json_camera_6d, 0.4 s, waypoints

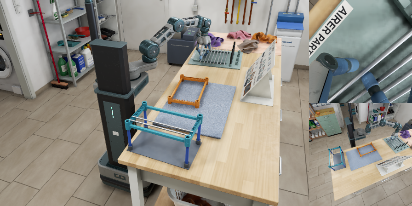R 403 -405 2244, 4 84 54, 95 14 -29, 13, tips 0 -17 157, 124 0 138, 0 15 157, -124 0 138. Base. Camera 1812, -4 -84 -55
{"arm": {"position": [0.403, -0.405, 2.244], "rotation": [0.316, -0.526, 0.790, 0.948, 0.140, -0.287], "gripper": 0.013, "thumb": [0.000, -0.017, 0.157], "index": [0.124, 0.000, 0.138], "middle": [0.000, 0.015, 0.157], "ring": [-0.124, 0.000, 0.138]}, "base": [0.000, 0.000, 0.000]}

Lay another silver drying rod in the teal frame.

{"arm": {"position": [0.403, -0.404, 2.245], "rotation": [0.316, -0.526, 0.790, 0.948, 0.141, -0.286], "gripper": 0.010, "thumb": [0.000, -0.012, 0.157], "index": [0.124, 0.000, 0.138], "middle": [0.000, 0.017, 0.157], "ring": [-0.123, 0.000, 0.139]}, "base": [0.000, 0.000, 0.000]}
